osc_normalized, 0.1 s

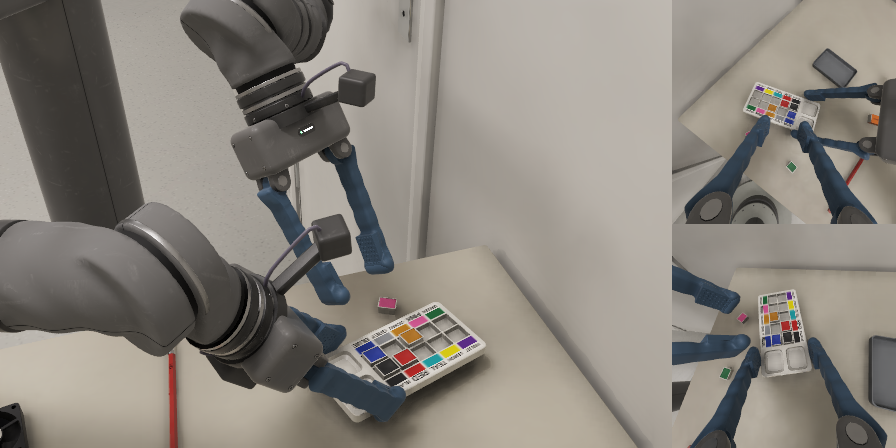R 625 -224 843, 26 59 -77, 91 -41 0, 75. L 591 -167 900, 55 -13 -83, -21 -98 1, 44. Camera 854 -605 1350, -43 67 -61, 85 53 -2

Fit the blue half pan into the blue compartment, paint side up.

[0.024, -0.018, -0.016, 0.001, -0.011, -0.095, -0.06, -0.018, 0.008, 0.041, 0.000, 0.000, 0.000, 0.23]
